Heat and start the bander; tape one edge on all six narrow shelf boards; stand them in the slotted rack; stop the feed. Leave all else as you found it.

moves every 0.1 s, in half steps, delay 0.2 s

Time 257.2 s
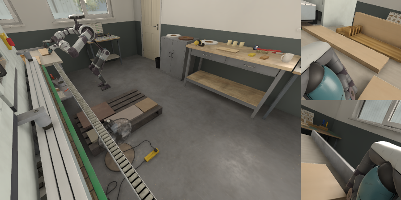C537 R015651851455586476411453499000t529554600i526559653m509554593e075602979 L095649761429570491497509600000t530445600i526440653m509445593e216636719

R515502484484500485500 L500502500
R515502484476498477500i499502501 L505502497i500502499
R515500486470500474500 L510502490
R517502487469500472500 L515502486
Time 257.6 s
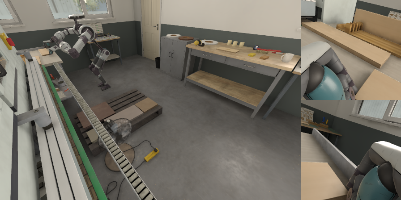C537 R017652849461587470408460503000t529554600i526560654m509554593e075602980 L095651761429570491497509600000t530445600i526441653m509445593e217637719

R517506487469498472500i500497499 L515502482i500501500
R514510488469498470500 L513502484
R508514491467500470500i501495498 L508504487i500502499
R501512496467500470500 L503504492i500502499
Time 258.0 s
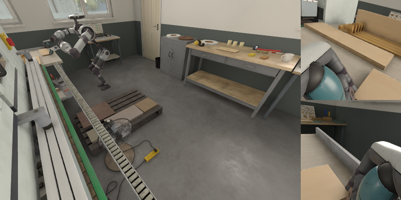C537 R021651846477585452403479509000t530554600i525563655m509554593e078600984 L099651758429570491497509600000t530445600i526440654m509445593e222637718

R495510503472500475500m500501501 L500504498
R490510508481500480500 L498504502i500499500
R492512509486500487500m500502502 L493504507
R500516502 L487504514i500499500e486498501
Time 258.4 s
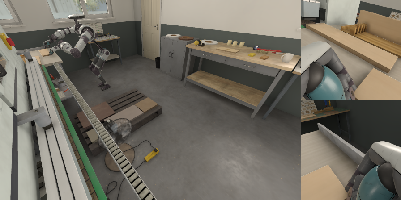C537 R023651844491577437401497511000t530554600i526561654m508553591e081599987 L101651756429570491497509600000t530445600i525437654m509445593e225636718

R509516497493500493500 L484506521i501507498
R517516495m500503503 L483506527i502510497
R521514494 L484508530i503515495
R524514490i501494498m501502502 L484508532i504521494
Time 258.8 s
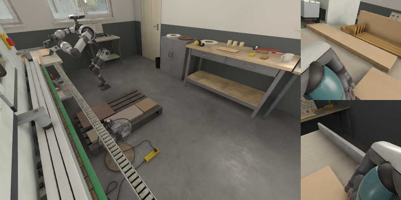C537 R024651844492576435401500511000t529554600i525563654m508554592e081598988 L100651758429570490496510599000t530445600i524428657m509445593e222637718

R525512486i501491497 L484508534i504526492
R528512483 L481508535i504529491
R526512480 L482508531i506534490
Ri502486496m500499499 Li507539489
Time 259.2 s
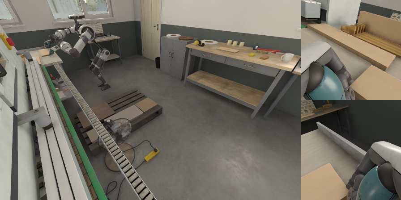C537 R026651845492575434401501513000t530554600i524570656m509556594e082598989 L099651761429570489494510599000t530445600i522417658m509445593e218638720

Ri503483495 Li507543488
Ri503479494 Li503543487
Ri504477493 Li499537490
Ri504475492 Li504534491
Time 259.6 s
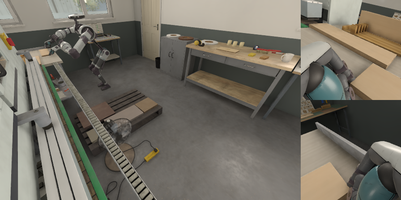C537 R027651845491575434401501514000t530554600i524574657m509555593e082598989 L099651762430570488493510599000t530445600i526415659m509445593e217639720

R518510477i505473490
R516498477i505470489 L485496518e490492498
R513484476i506468488 L483482515e489486496
R505466470i506464487 L476464510e483480495
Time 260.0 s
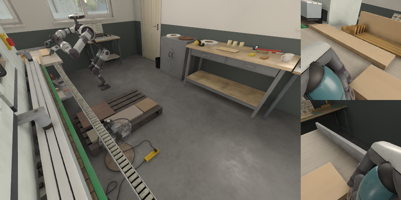C537 R028651845491575434401501514000t530554600i523576657m509555593e082598989 L099651762430570488493511599000t530445600i522415658m509445593e217638720

R500448465i507464486e483494481 L471448503i506535491e479474494
R494434456i507462485e477494471 L462434495e471466493
R487424449i507462485 L455424490e469462492
R478418441i507461484 L446416482e465454492
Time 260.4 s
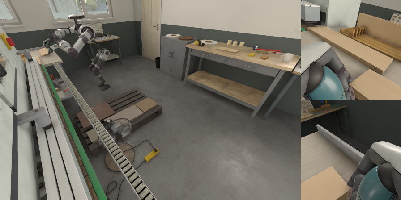C537 R025643843492575434401502514000t530554600i524574657m509555593e080597987 L097643760430571489494510599000t530445600i522416658m509445593e214633718

R476414433i507461484 L442412473
R482422418i507462483 L450422460i506536490
R498438400i507462483 L463438447i506537490
R518462381i507462481 L483462428e544472482
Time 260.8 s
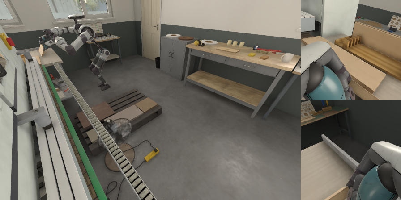C537 R016627835492575434401502514000t530554600i525567656m509555593e073597977 L089626752431571488493510599000t530445600i522414659m509445593e210624716

R534484370i507463480 L497484414e569478480
R543496364i507466482 L506496412e579486482
R543498364i507467481e451514379 L508496414e574490487
R543500365e455512376 L507496416e569490490
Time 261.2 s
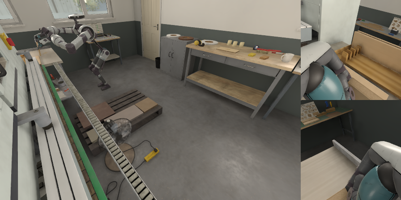C537 R017620813493575434401503514000t530554600i526559653m509555593e063599958 L089620729431571488493509599000t530445600i521411659m509445593e222619712

R543498365e462512373 L506496414e564490493
R545500366e469512370 L506498414e558490494
R545498364i506469482e475510369 L505498416e549490497
R547500366i506470482e481508369 L505498416e547492498
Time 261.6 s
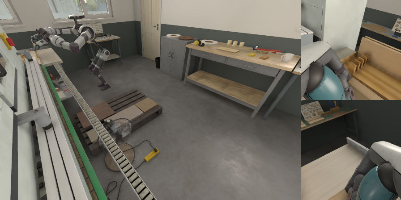C537 R020620794493575434401503513000t530554600i526556652m509555593e055601937 L093620709431571488493509599000t530445600i521411659m509445593e236616711

R545496366i506471483e488506368 L503496415e541492499
R545500366i506471484e493504369 L503496417i507541490e533492500
R540498369e499502372 L499496418e522496500
R527500383i506472485e502502387 L484498432e502496500
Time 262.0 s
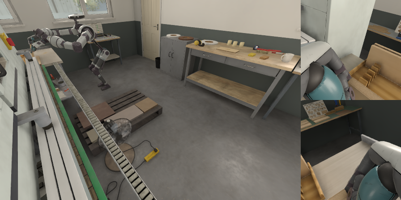C537 R024620771493575434401503513000t530554600i526557653m509555593e053602914 L098620687431571489493509599000t530445600i521411659m509445593e246614710

R512500401e507504408 L469500448i506542490
R495500418e508502424 L452500465
R485502428e508498434 L441500477
R483502436i506471485 L437502489i506538490
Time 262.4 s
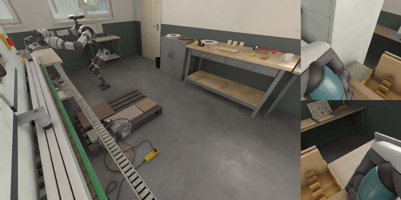C537 R024621753493575434401503513000t529554600i526559653m509555593e053602897 L098620668431571489493509599000t530445600i522413659m509445593e245613710

R488500443 L442500496
R504498456i506471485 L454500508499510504500i506536490
Ri506471485
Li506533490
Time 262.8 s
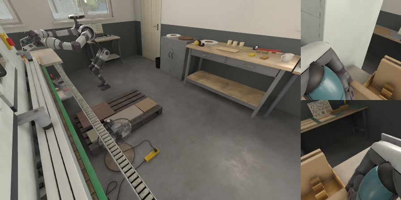C537 R016622745493575434401503513000t529554600i526560654m509555593e054602891 L091621660431571489493509599000t530445600i523421658m509445593e238613710

L474494530i506536489
L475496528500510502500
hold
L472496530i502538488
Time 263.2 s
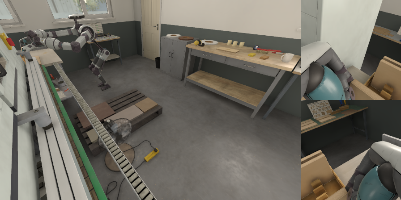C537 R016622745493575434401502514000t529554600i526560654m509555593e054602891 L090621660431571489493509599000t530445600i526418659m509445593e238614710

R527482474 L474480532i502538488
R527460476i506470484 L472458533i500540487
R521440471e502472476 L466440530i498541486
R512436466e504466468 L457438523i502539487
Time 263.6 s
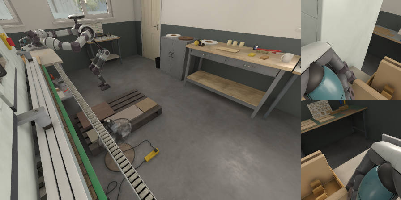C537 R015620745493575434401502514000t530554600i526561654m509555593e054601890 L090619660431571488493509599000t530445600i530419659m509445593e237613710

R491450450e507470450 L440452505i507538488
R470474431e512480433 L421474488e428486503
R454494416i506469484e519488420 L407492475e415488507
R449496411i506469483e524488411 L400496470e409486510
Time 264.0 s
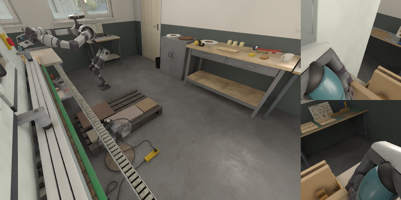C537 R011609742493575434401502514000t530554600i526560654m509555593e055595884 L086609658431571489494510599000t530445600i522420658m509445593e228609710

R453498414e527490407 L401496472i507539488
R456494419e531488406 L407494477
R467492427e532488412 L417490487
R481492436e530486426 L427492499i507535488
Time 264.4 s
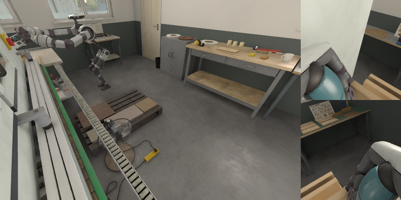C537 R000610730494575435401503513000t530554600i526560654m509555593e059593869 L071609645431572490495509599000t530445600i523423658m509445593e212606712

R503496450i506469483e521492449 L443494512i507534488
R519494463e512498466
Ri506468483
L472492533i507534488
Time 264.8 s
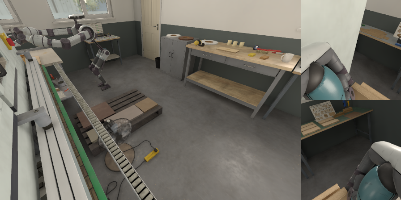C537 R000610724493575434401503513000t530554600i526560654m509555593e062591861 L063609639431572490495509599000t530445600i523427657m509445593e204604714

Li507534487
R530496469 Li507535487
Li508536487
Li508537486
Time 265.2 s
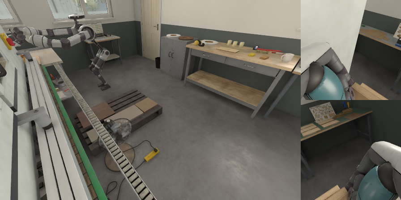C537 R000609724492575434401502514000t530554600i526561654m509555593e062591861 L063609640431571489494510599000t530445600i524427657m509445593e204604714

Li508536487
Ri507467482 Li508535486
Li508536486
Li508537485
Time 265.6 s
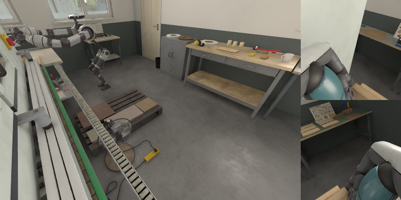C537 R000609724492575434401502514000t530554600i526561654m509555593e062591861 L063609639431571489494510599000t530445600i524429656m509445593e204604714

hold
R532498467i507467482 L470496531
R535506464 L469500527i509538483
R535512462 L469506525i509539483
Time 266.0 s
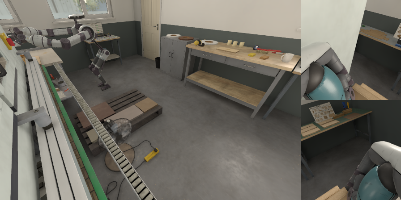C537 R000610724492575434401502514000t530554600i526561654m509555593e062591861 L063609639431571489494510599000t530445600i524430656m509445593e204604714

R535518462 L469512527i509537483
R533520465498494500500 L468518533i509538483
R532520467 L469520535
R534514468 L467516535i509538482
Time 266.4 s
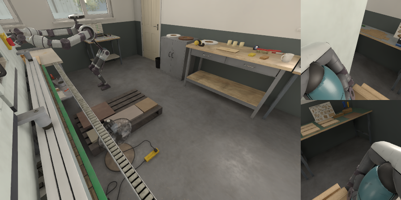C537 R000613723492575434401502514000t530554600i526561654m509555593e063593860 L063612638431571489494510599000t530445600i524431656m509445593e204605714

Li509538483
R531506465 Li509539482
L467498535i510539482
hold
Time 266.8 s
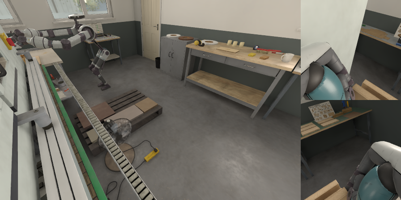C537 R000616724492575434401502514000t530554600i526560654m509555593e062595861 L063615638430571489494510599000t530445600i524431656m509445593e204607714

Li510539481
Ri507467482 Li510539481
L469496535i510539481
R534500468 L471508535
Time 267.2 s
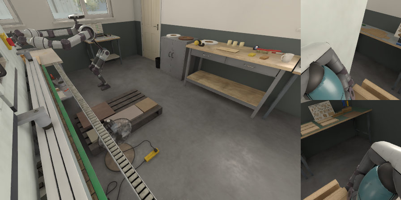C537 R000616723492575434401502514000t530554600i526560654m509555593e063595861 L063615638431571489494510599000t530445600i524431656m509445593e204607714

R538506468 L473524538
R538512468 L473532538
R538516468 L471530535
R539516462 L474520530
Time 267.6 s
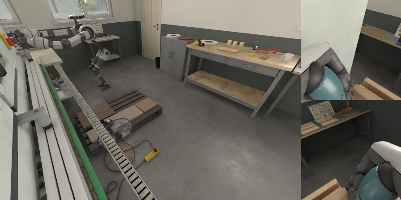C537 R000617724492575434401502514000t530554600i526560654m509555593e062596861 L064619638431571489494510599000t530445600i524431656m509445593e205610714

R542514459i507466481 L477512526
R540516460
R535522464e509508483
R532518467e507504483 L469494535
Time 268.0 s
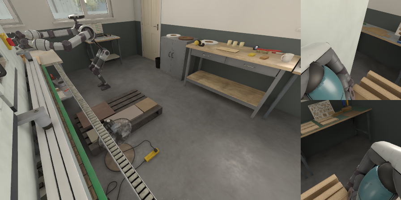C537 R000621723492575434401502514000t530554600i526560654m509555593e062598861 L065623638431571489494510599000t530445600i524432656m509445593e207612714

hold
hold
hold
R528504470 L470504531
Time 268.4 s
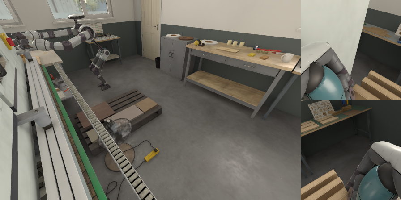C537 R000624723492575434401502514000t530554600i526560654m509555593e062599862 L065623637431571489494510599000t530445600i524431656m509445593e207611714

R521514475 L471514525
R514518476 L472520521
R510512477 L473522515
R504510480 L477518506i509536482e487498504
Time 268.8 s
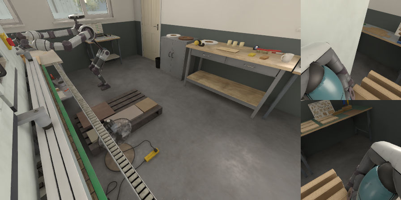C537 R000626724492575434401502514000t530554600i526558653m509555593e062600862 L065624637430571489495510599000t530445600i525434655m509445593e206612714

R492508486i506472484 L480514496i509535481
R485506493i505474484 L484510489i509532481
R480502500i505476484 L490504486
R481492507t500502499i504479487 L497492485i508524485
